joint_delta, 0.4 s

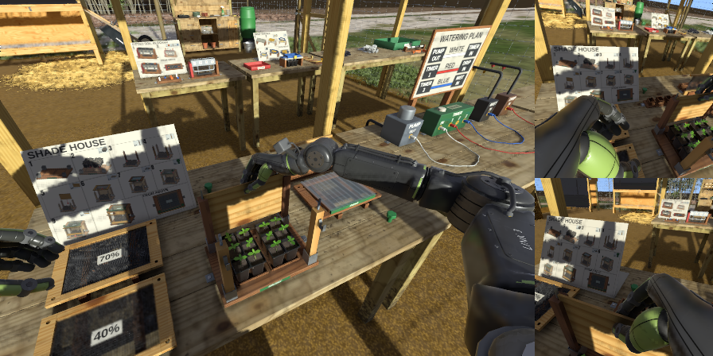R joints 71 59 -74 94 90 -33 33, 582 -197 211, 7 62 -78, 99 8 15, 0, tips 16 38 124, 21 53 126, 5 51 125, -12 50 121, -27 48 109. L joints 47 72 -31 132 80 -56 71, 419 166 310, 2 -69 -72, -100 -2 -1, 42, tips 15 -18 124, 21 -75 126, 3 -76 125, -13 -76 122, -28 -78 110. Torso joints 461. Base. Head -25 37. Camera 102 -37 624, 72 -33 -61, -42 -91 0

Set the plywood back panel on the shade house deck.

R482497497496496518493500t500518493i500491496m500495497r500499500l499500500 L500500500500500500500499t500500500m500500500r500500500l500500500 B500500500
